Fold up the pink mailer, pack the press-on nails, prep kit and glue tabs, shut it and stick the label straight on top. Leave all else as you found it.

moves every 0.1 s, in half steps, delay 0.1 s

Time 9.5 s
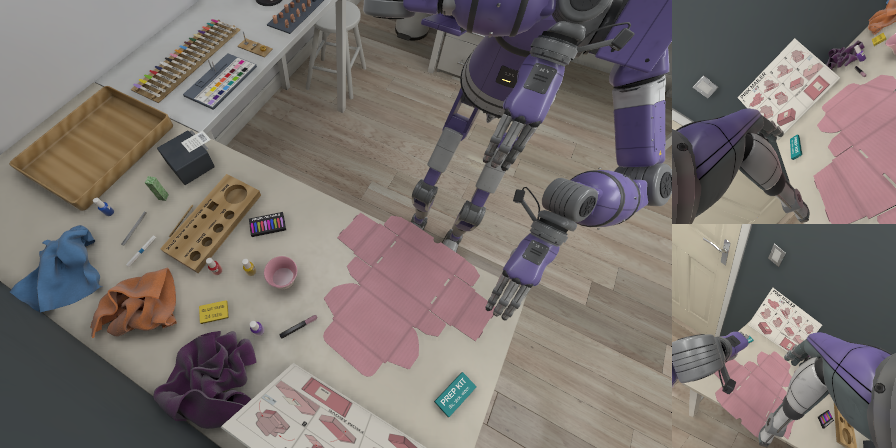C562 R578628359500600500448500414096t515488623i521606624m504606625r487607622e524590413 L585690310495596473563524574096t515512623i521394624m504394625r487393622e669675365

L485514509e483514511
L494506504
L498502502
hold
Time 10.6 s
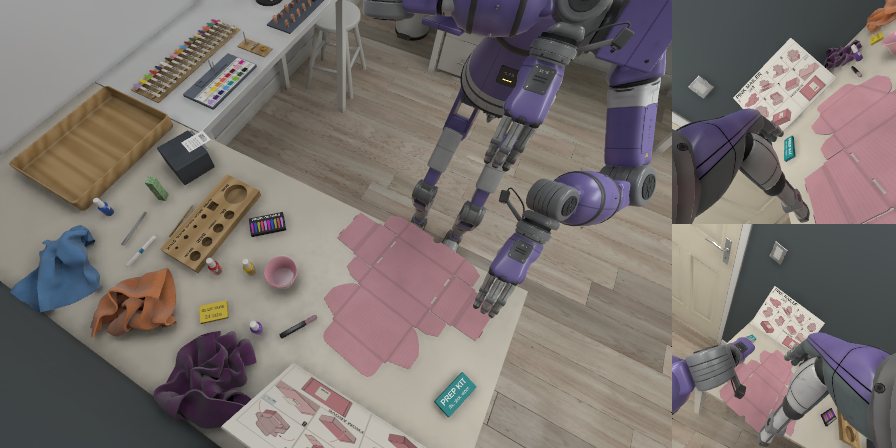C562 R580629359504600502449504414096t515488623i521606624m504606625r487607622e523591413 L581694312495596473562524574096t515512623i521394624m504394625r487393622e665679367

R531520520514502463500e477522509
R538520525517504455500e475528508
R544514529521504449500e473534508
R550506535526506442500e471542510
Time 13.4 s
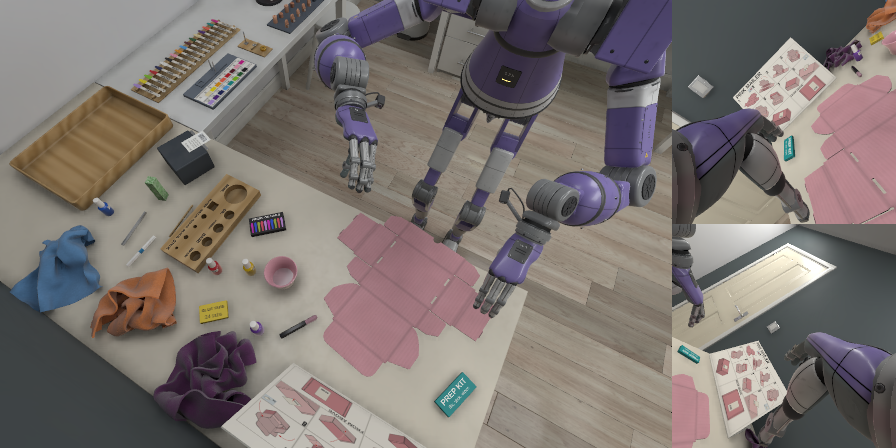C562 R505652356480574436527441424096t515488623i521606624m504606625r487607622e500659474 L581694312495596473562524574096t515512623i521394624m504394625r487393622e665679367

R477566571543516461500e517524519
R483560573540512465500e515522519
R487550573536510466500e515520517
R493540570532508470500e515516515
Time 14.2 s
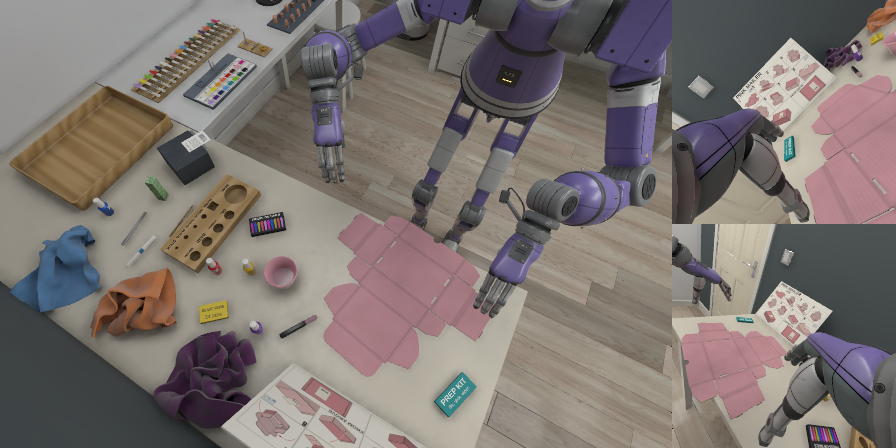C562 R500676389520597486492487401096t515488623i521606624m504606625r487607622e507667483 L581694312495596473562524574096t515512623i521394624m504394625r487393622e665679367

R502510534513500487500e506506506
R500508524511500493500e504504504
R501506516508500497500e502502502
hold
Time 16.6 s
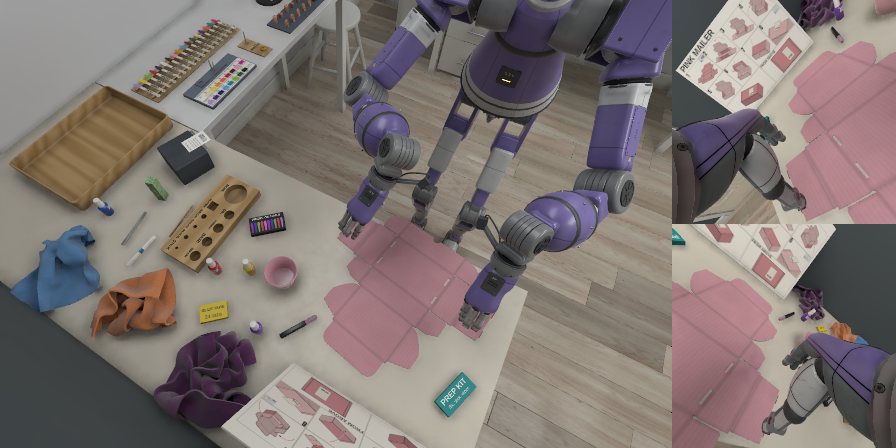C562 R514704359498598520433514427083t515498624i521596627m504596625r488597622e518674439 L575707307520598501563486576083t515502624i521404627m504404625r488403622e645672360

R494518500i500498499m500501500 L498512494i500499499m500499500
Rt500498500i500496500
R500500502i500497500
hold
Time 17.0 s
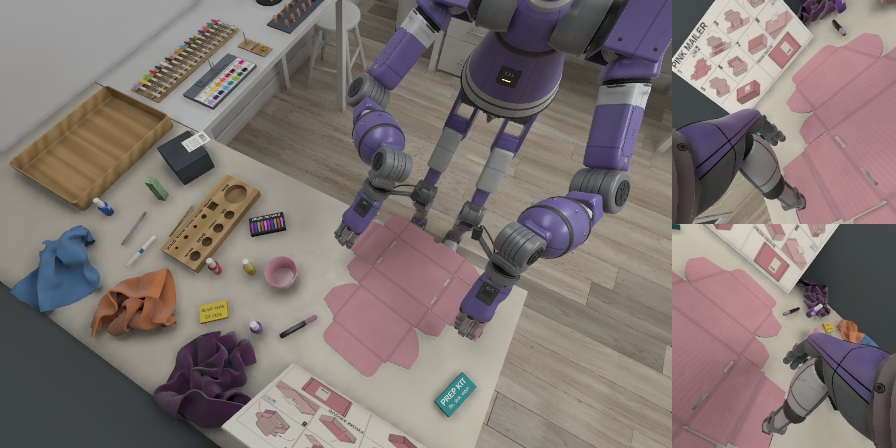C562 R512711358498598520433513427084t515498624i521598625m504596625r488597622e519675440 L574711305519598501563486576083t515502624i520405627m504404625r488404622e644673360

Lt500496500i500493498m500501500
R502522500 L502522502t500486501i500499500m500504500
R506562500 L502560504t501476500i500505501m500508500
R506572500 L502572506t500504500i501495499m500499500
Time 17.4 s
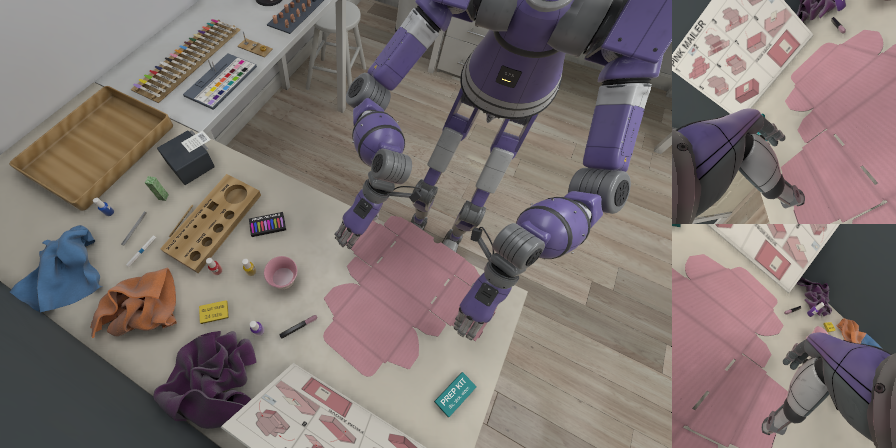C562 R513715358499598519433514427084t515497624i521596625m504597625r488597622e520676441 L575715305519598501563487576075t515495625i520404627m504406625r488404622e644673361

R504550500 L500550504i501496498
R502528498 L500528502i500496498
R502522498 L500522502i500499499
R502518500 L500516502i500497498
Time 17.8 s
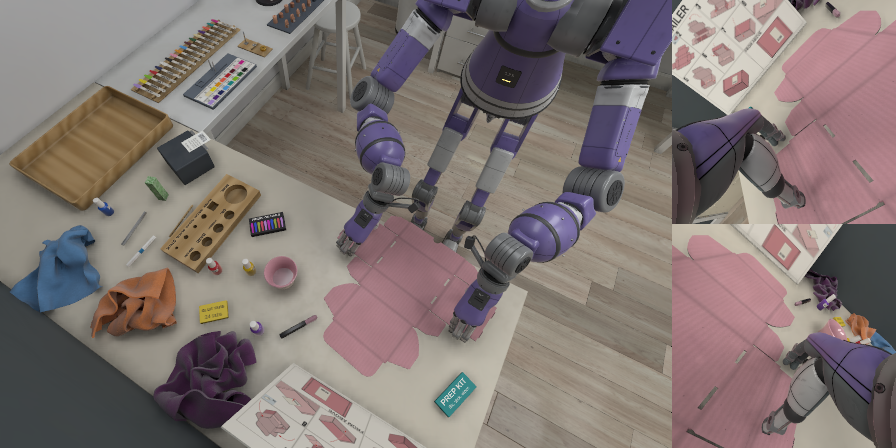C562 R514725358498598519433514427084t515497625i521596625m504597625r488597622e523679442 L575725306520598501563486576082t515501625i521405627m504404625r488404622e644677364

L500508502i500495498
Ri501501500
hold
Lt500493501m500502500
R502506502i502501500 L500504504t501481501i501502501m500506500
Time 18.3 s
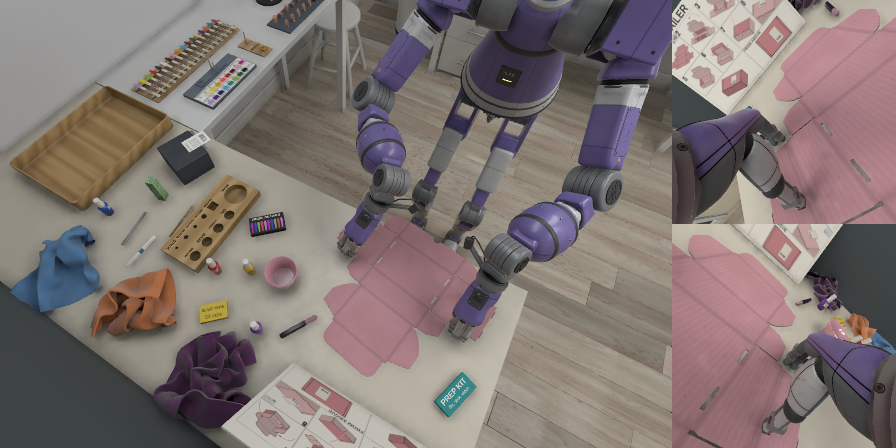C562 R514726358498598518433512426083t515497624i520596625m504597625r488597622e523680443 L575726306519598500564488576083t515502625i520405627m504404625r488404622e644677364

R508504503 L499502512t501469499i501509501m500510500
R512504503 L506500524502498498500t501473498i501511502m500508500
R516502505502498498500 L520502535502494498500t499517499i502499498m500495500
R517502511502494498500i503498501 L527504540502490498500i501494496
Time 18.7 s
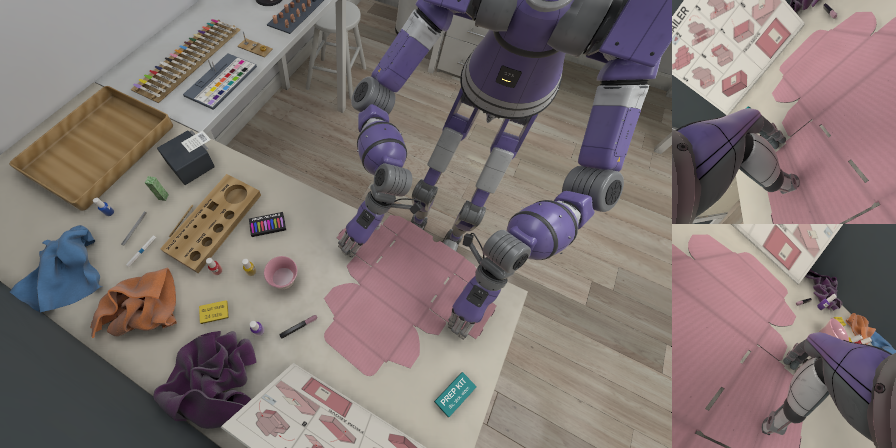C562 R515726358498598518433512427085t515497624i520598625m504597625r488597622e524680443 L575726308519598500563488577050t516475625i520409628m504413625r488404622e646678365

R515502517502490498500i502497501e489498517 L529504542502490498500i502491495m500492500e535514514
R513502523502488498500i502496501 L527502542502490498500i501496497
R514502525502488498500i501495501 L527500542502490498500i501499499
R514502525502488498500i500495501 L527500540502490500500i500502501
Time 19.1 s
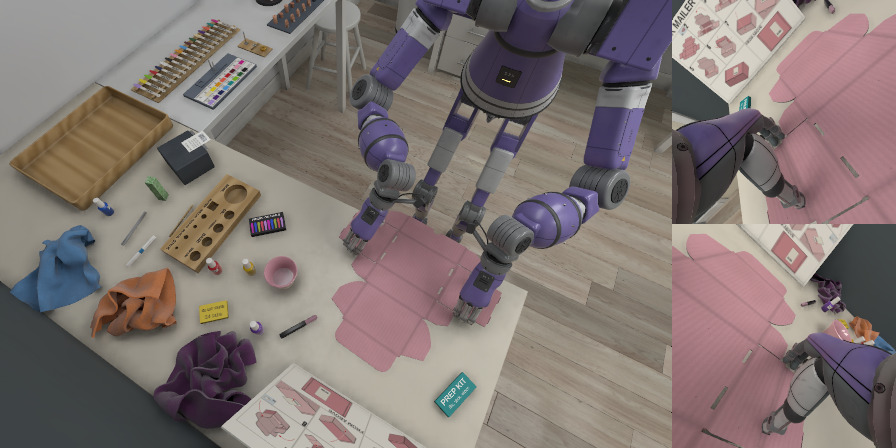C562 R518726361497598518438512423085t515497624i522599625m504597625r488597622e522680446 L581726317519598502557487581084t515501625i522401623m504404625r488404622e653682369

R514502525502488500500i500495501 L527500540502490500500
R513504521502490500500i499495500 L522500534500492498500i499503502
R509504517502492498500 L514502525500494498500
R507502514504494498500 L511502517i499503501
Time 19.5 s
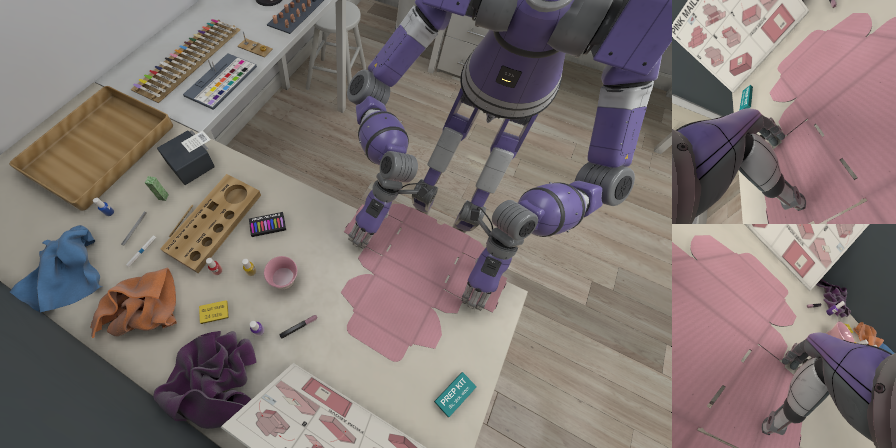C562 R521726366495598518444512418084t515497624i522596626m504597625r488597622e521681452 L586726326519598504551487585084t515502625i521402624m504404625r488404622e659685373

R507502513504496500500 L511502515502498500500
R505504508502496500500 L507502511502498500500i500503501
Ri500499501 L504502504
Ri500499501
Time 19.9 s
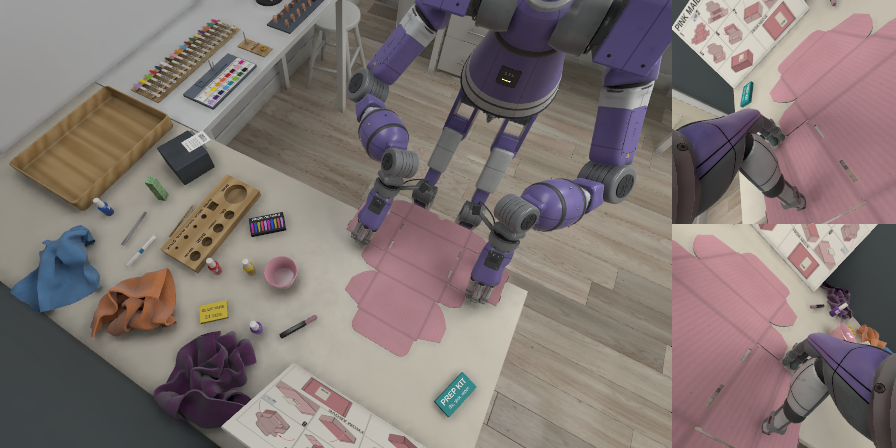C562 R522726368494598518447513416083t515497624i521595625m504597625r488597622e520681454 L588726329518598504550487586083t515502625i521403625m504404625r488404622e661686375

Li500503501
hold
R506484502500500498500i500501500 L498484500
R514448503498496500500 L496452496502498502500i501503500
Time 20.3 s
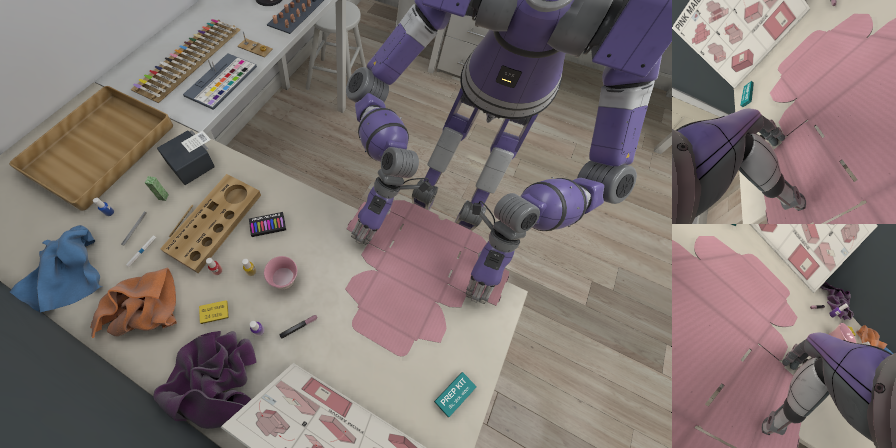C562 R522726368495598518447513416083t515497625i521595626m504597625r488597622e520681454 L588726329518598505550487586083t515502625i521404626m504404625r488404622e661686375

R536442502490490503500t500498500i500503500m500502500r500502500 L491436487505498508500i501500500m500499500r500499500
R566478504482484505500i500503499 L483446479509498517500i500498499
R586512508478478505500t500496500i500504500m500504500r500504500 L478464472513498521500t500501500i500497500
R590520508476476506500e520522537 L474474468515498523500m500499500
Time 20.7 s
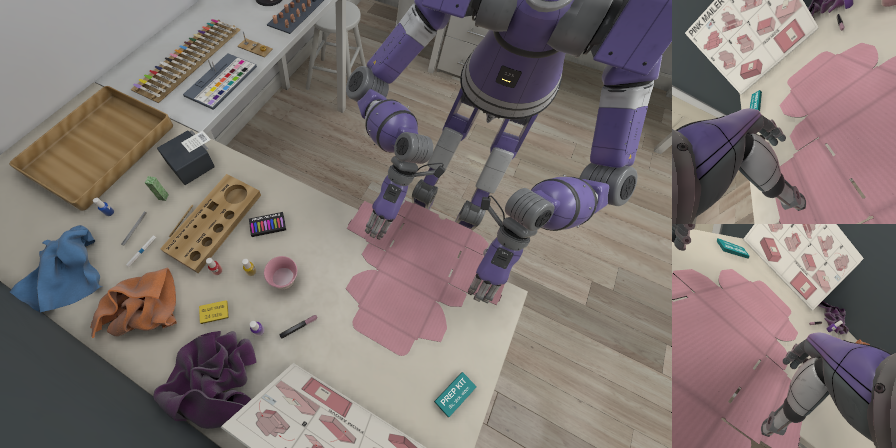C562 R533718369491599507455503411087t515496624i521597626m504598625r488598622e520682456 L585714326509599510550487586083t515502625i521405626m504404625r488403622e660684372

R590520508474476506500t500496500i500504500m500504500r500504500e522520536 L472478468514498525500t500502500i500498500r500499500
R590520508474476506500 L474478468514498527500m500499500
R590520508474476504500t500497499i500503499m500504500r500504500 L474478468512498525500i500499500m500499500r500498500
R590520508474476504500 L474480468512498525500m500499500r500499500
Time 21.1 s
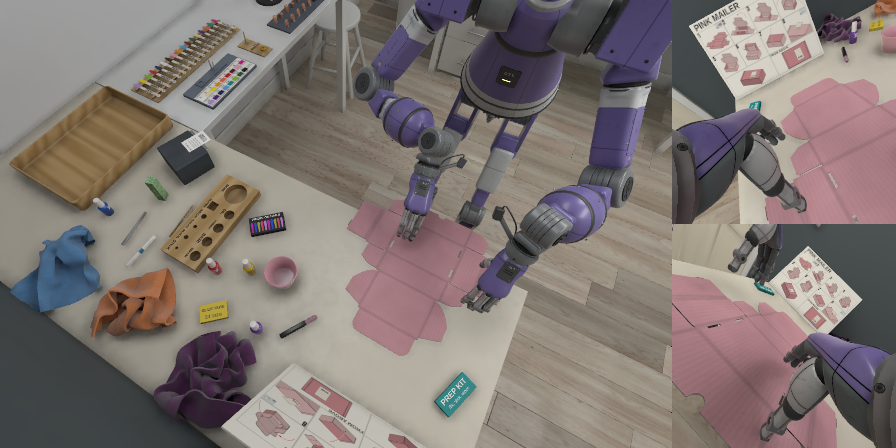C562 R552722370486598486473482405095t515492624i521602625m504602625r488603622e526687464 L579709319491597521551487585087t515504625i521403626m504403625r488402622e656682369

R590520508474476506500t500496499i500504499m500504500r500504500 L472480468514496527500t500501500i500499500m500498500r500499500
R588520508476478506500m500502500e534516524 L474480470514496525500r500499500
R568518506480482505500e525512518 L480484475511498519500m500499500
R532508502 L491494487
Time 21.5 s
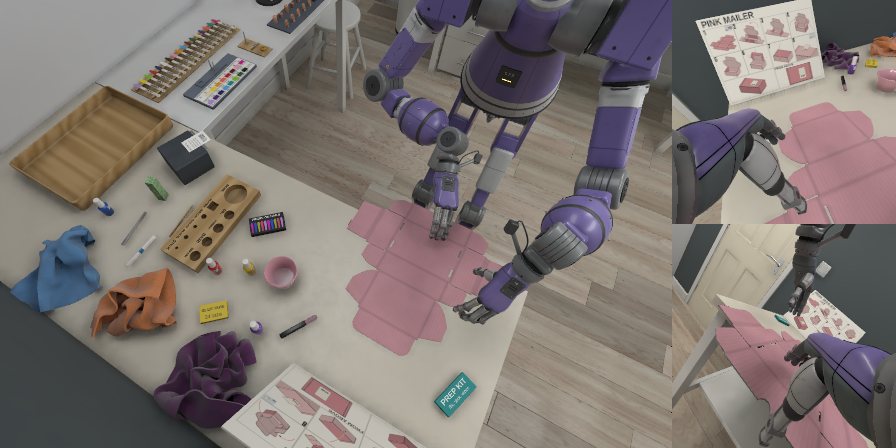C562 R572726371486593465490464407096t515488623i521605624m504606625r487607622e534691471 L572704313472591530551487585089t515505625i521402626m504401625r488401622e652680367

R506502500 L498500498500500502500
hold
hold
hold
hold
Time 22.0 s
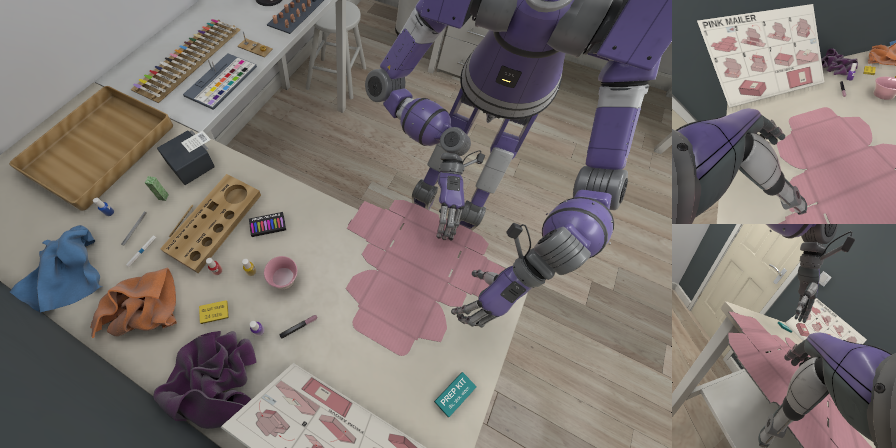C562 R574727371487592462492461408096t515487623i521606624m504606625r487607622e535692472 L571704312470590531552488585089t514506625i521402626m504401625r488400622e651680366

R496502500
hold
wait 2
Rt505503501i500502499m500501500
Rt532522502i501508497m500509499r500503499
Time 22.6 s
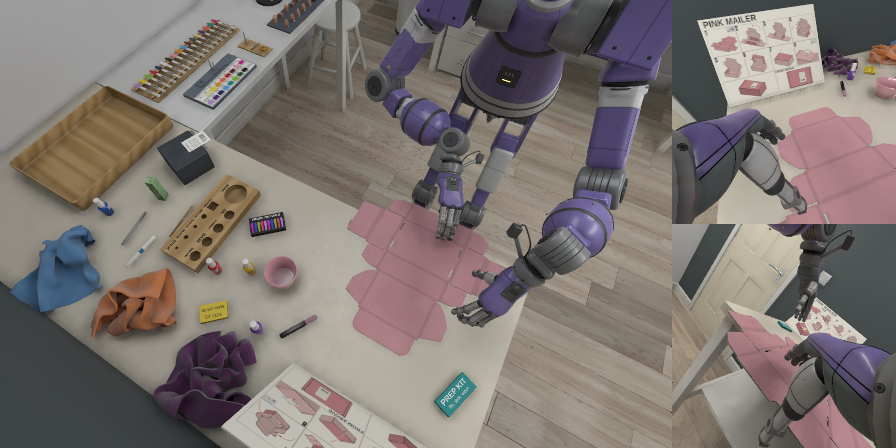C562 R573727371487592462492461408096t515487623i521606624m504606625r487607622e535692472 L572704312470590531552488585089t514506625i521402626m504401625r488400622e651680367

Rt556553490i503523487m500522494r499512495
Rt555580470i505530480m500536485r497524488
Rt520590454i504527478m501532483r496528484
Rt487571459m501522486r496521486
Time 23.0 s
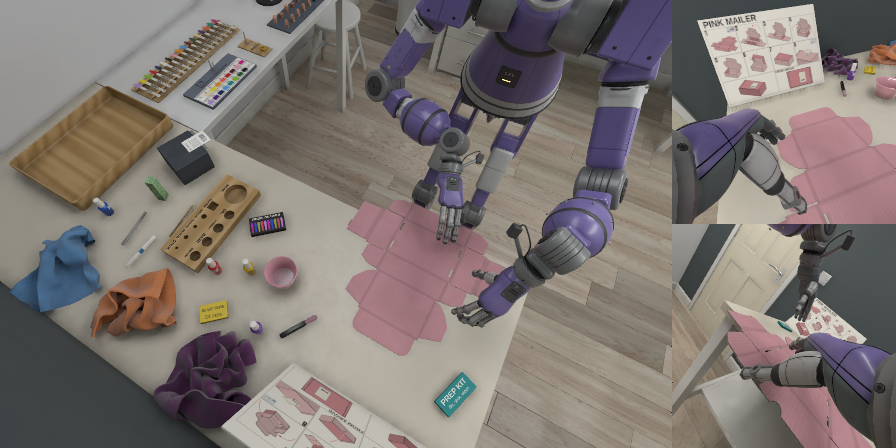C562 R573727371487592462492461408070t578548607i525632609m504635616r486624614e535692472 L572704312470590531552488585089t514506625i521402626m504401625r488400622e651680367

Ri501506493m500510491r498514487
Rt485514492i501504496m500506494r499508491
Rt492504499m500504496
R494512494494500504500 L496500496502498504500i500499500
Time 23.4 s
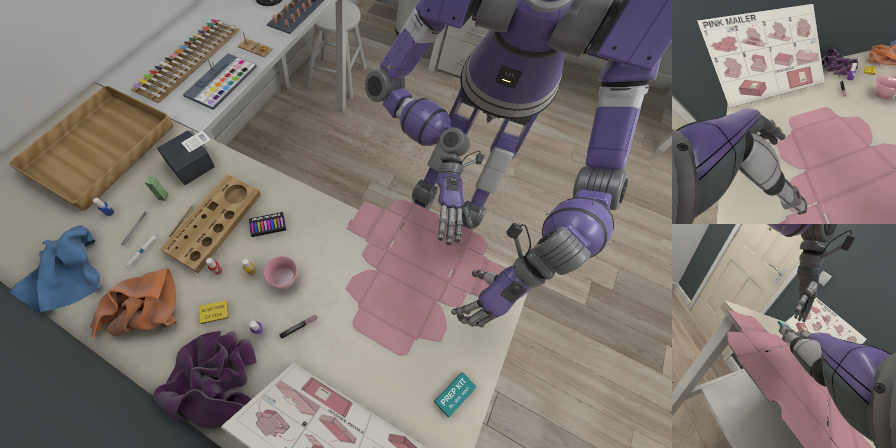C562 R573727371487592462492461408029t558602575i527643597m504651604r483644599e535692472 L572704312470590531552488585089t514506625i521402626m504401625r488400622e651680367

R487534483481500511500 L487502487507498511500
R483550477475500514500t499501499 L481502481509498517500t501501500m500499500r500499500
R484554475473500516500e532512506 L481502479509498519500
R485554477473500516500e532512496 L481504479509498519500i500499500
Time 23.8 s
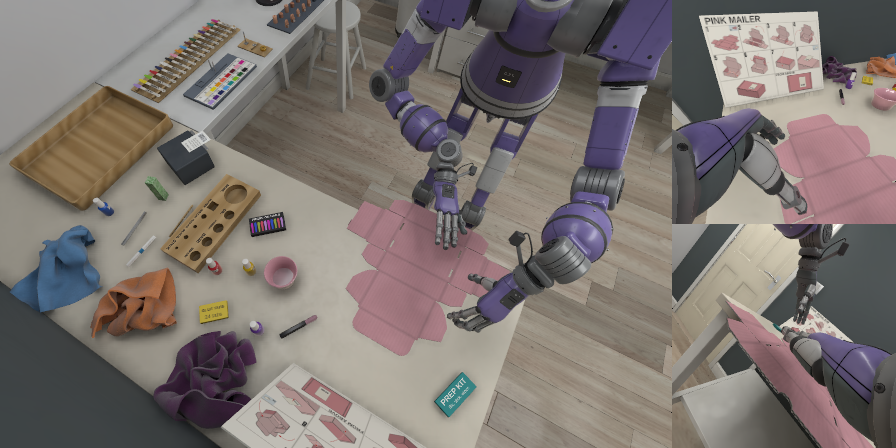C562 R570735366479584450496448414030t555604575i527644597m504653602r483645597e539694474 L568704309462586535552488585091t515506625i521401626m504401625r488400622e649680366

R485550479475498514500 L481502479509498517500
R489542483481498511500 L481502479511498517500m500499500r500499500
R497526492 L481502479511498517500t500501500
R500520498498500502500 L479504481509498517500i500499500m500499500
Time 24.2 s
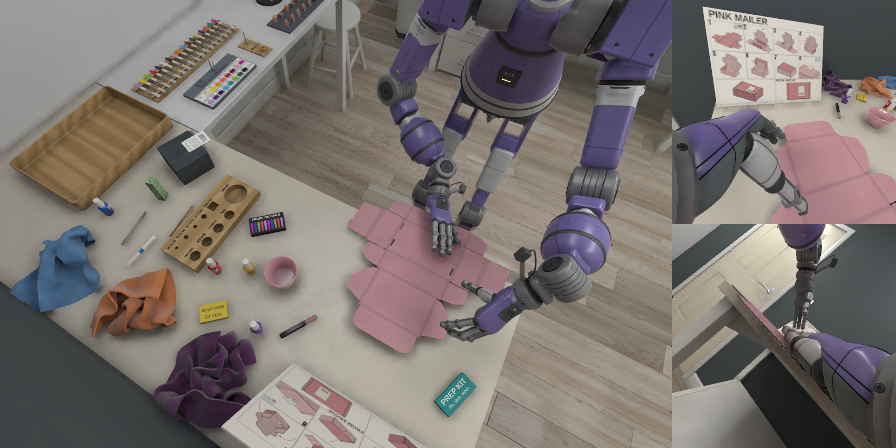C562 R567744362473573438502436424029t555604574i527644597m504653602r483645597e544696472 L564704305451577541552488584092t515507625i521399626m504400625r488399622e645678365

R500516500 L481504481509496517500
R500512500t501500501 L485502485507496514500
R500506500
Ri500499501 L498500498
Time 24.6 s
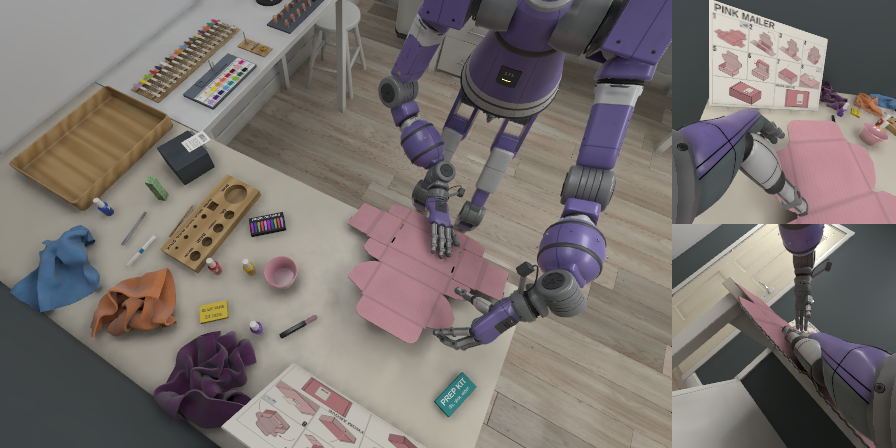C562 R567747362472573437502435424029t555605574i527644596m504653602r483645597e546696470 L560705301442568544552489585094t515507624i521398626m504399625r487399622e640676363

Rt501499501i500499501
Rt501499501
L496508498
L490522495
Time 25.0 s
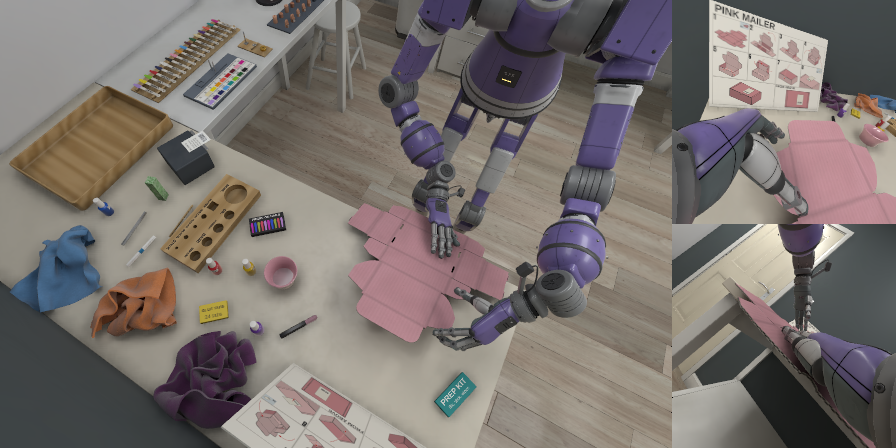C562 R567747362473573437502435424029t555604574i527644596m504653602r483645597e546696470 L560705301442569544552489585094t515507624i521398626m504399625r488399622e640676363

Ri500499500 L484530495500502500500
L482534493
Ri500499501 L480532495
Ri500499501 L476526502
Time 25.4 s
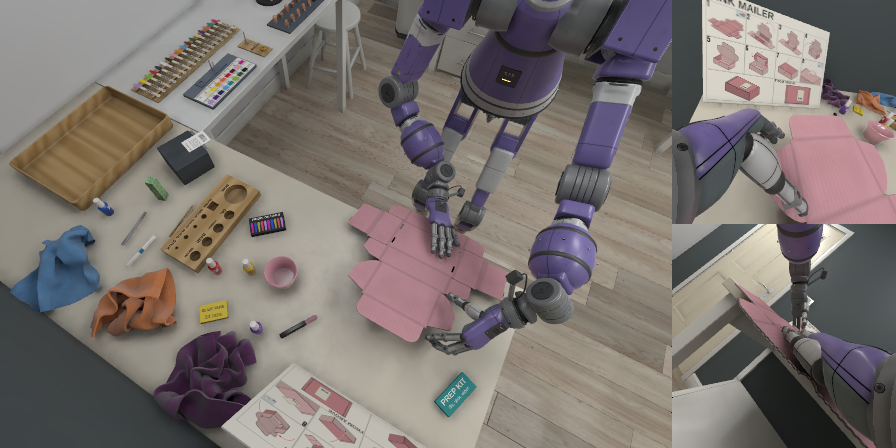C562 R567747362473573437502435424029t555604574i527644596m504653602r483645597e546696470 L556711300442568545553489584094t515507624i521398626m504399625r487399622e636673362

L471520508
Ri500499502 L469512514
R500500504508500497500i500498502 L475506514
R503496510521502489500i500498502 L487502509
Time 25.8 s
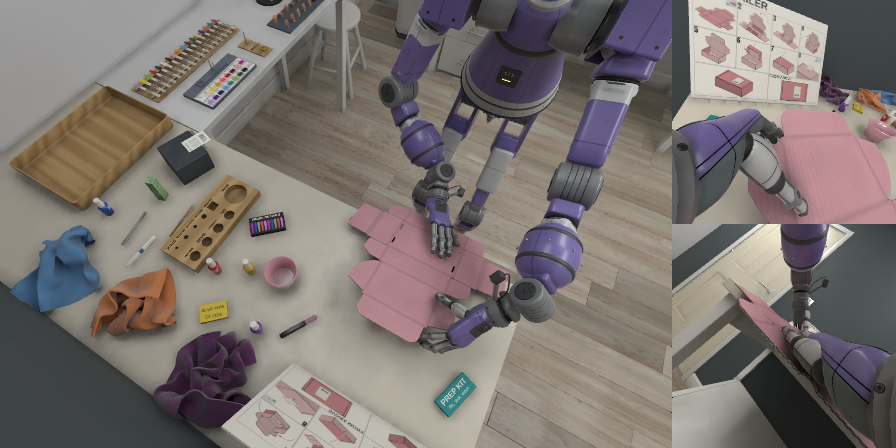C562 R567747362473573438502435424030t555604574i527644596m504654602r483645597e546696470 L550715302442569545553489584094t515507624i521398626m504399625r488399622e631672363

R507492516529502484500
R509490517533500480500i500498503 L496500502i500501500
R509490517535500480500
R507490514533500480500t500501500 L496498502
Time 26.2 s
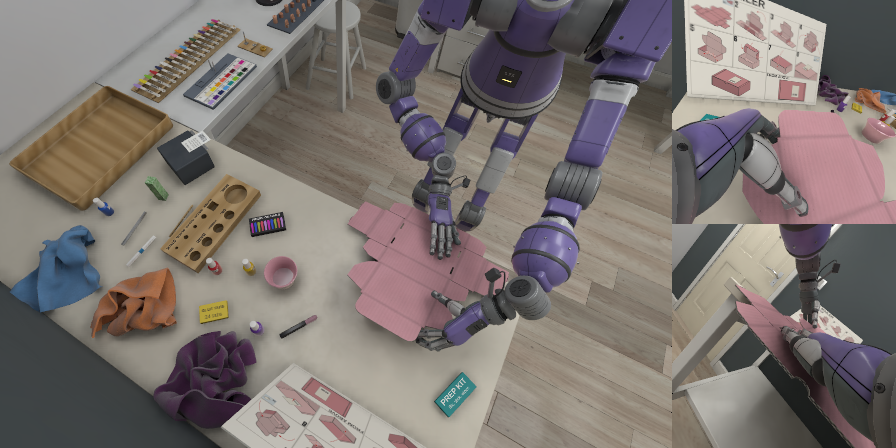C562 R569745365483587454494452412032t556603575i527645595m504656599r482645596e544696473 L549715303442569545552489584093t515507624i521399626m504399625r488399622e630673364

R507490513535498480500i500496504m500496504 L501482508
R505490512535498480500m500496505r500499502 L513458523496502502500i500499499
R507496513531498484500t500500499i500495505 L522440534494504502500
Rr500497504 L526436538494506500500
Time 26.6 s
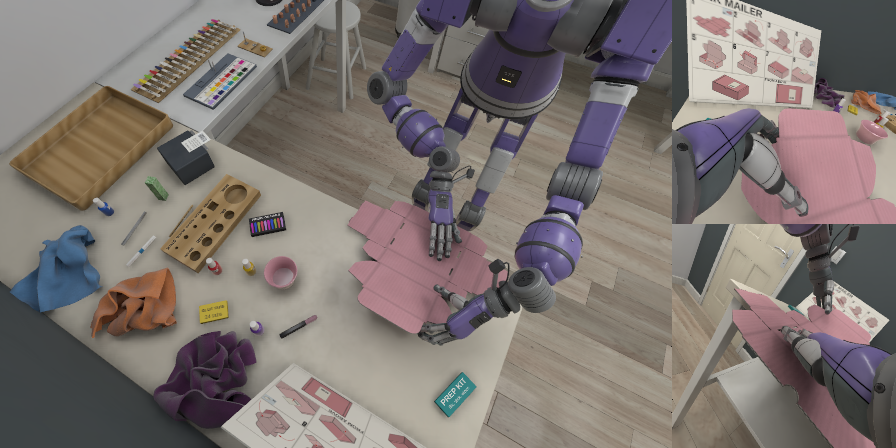C562 R571741368496596473489473404032t556604575i526645595m504658596r482648594e537693469 L550709306442569543553491584093t515507624i520399625m504399625r488399622e634676366

Rt499500500i501496505m501494508r501495505 L525440540492506499500i501500500
Ri501496505m502493509r501495506 L529444544490508499500
Ri501495506m502492509r501495506 L535448548490510501500i502501501e551516511
Rm502490511 L539454553490512501500
